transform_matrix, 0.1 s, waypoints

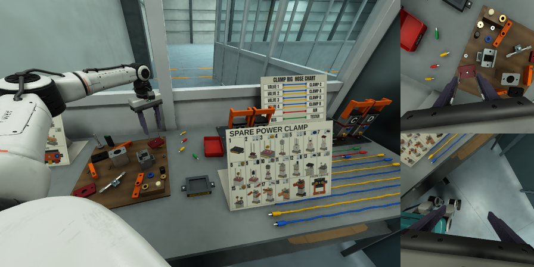R 260 -310 328, 0 0 -100, 0 -100 0, 128. L 466 575 154, 0 1 -100, -99 14 0, 60. Base. Head 36 36. Camera 141 52 541, 65 48 -59, 59 -81 0
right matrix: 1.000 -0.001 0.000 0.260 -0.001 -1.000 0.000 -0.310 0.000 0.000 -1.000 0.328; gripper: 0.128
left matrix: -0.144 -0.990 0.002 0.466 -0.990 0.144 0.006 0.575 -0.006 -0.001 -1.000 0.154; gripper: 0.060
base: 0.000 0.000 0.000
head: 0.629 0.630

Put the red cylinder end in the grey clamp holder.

right matrix: 1.000 -0.001 0.001 0.259 -0.001 -1.000 0.000 -0.311 0.001 0.000 -1.000 0.328
left matrix: -0.374 -0.927 0.004 0.473 -0.927 0.374 0.001 0.462 -0.002 -0.003 -1.000 0.156; gripper: 0.050
head: 0.636 0.644
